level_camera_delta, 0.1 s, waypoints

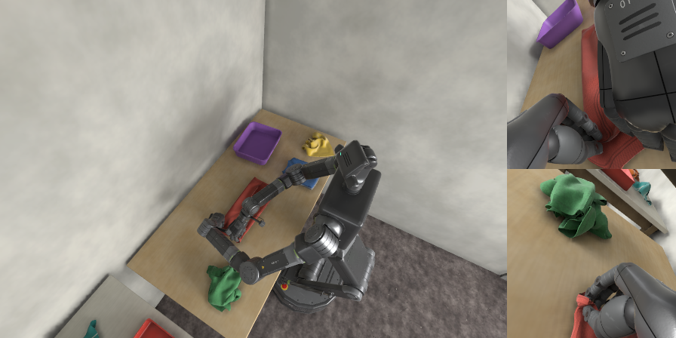R -78 1368 563, -1 100 -1, -71 -1 -71, 0, tips 16 45 120, 23 57 125, 4 57 124, -12 54 122, -27 56 109. L -180 1364 626, 0 100 1, -27 1 -96, 0, tips 14 -38 126, 21 -53 126, 4 -52 126, -13 -48 122, -28 -50 109. Base. Camera 1383, 0 80 60, 100 0 0

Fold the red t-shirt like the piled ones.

R501503501500500499500t503520490i497484494m500492497r500498500l500498500 L500504498499500500500t505464483i498520492m501509495r500501500l500500500 B500500500
